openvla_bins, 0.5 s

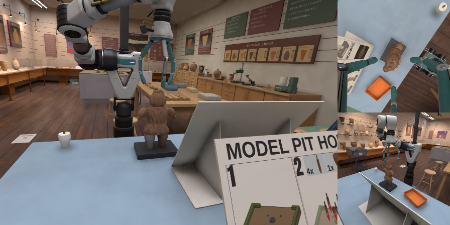R -36 -111 693, -6 96 26, -30 -26 92, 98, tips 0 -55 200, 48 28 200, -48 28 200. Base. Camera 349, 6 -96 -26

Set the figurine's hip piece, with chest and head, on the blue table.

124 191 144 128 128 128 126 128 130 128 126 127 128 130 127 128 128 128 128
